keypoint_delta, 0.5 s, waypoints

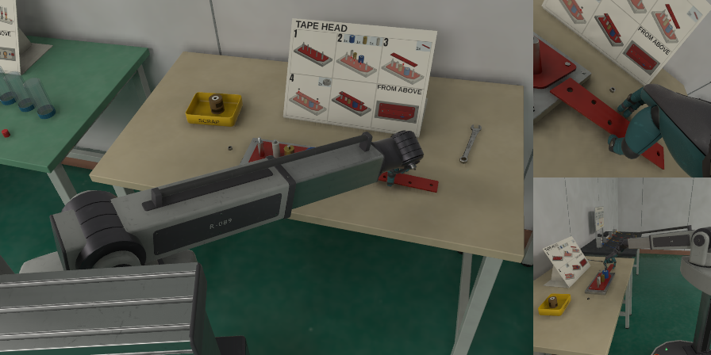R 240 1038 1000, -9 100 2, 32 1 95, 46, tips 15 18 122, 23 80 123, 6 78 123, -9 31 77, -18 32 69. Base. Camera 1058, -7 71 70, 100 10 0

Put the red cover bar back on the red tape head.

R500502500503500504500499495t500499500i500498500m500497501r500500501l500500502 B500500500
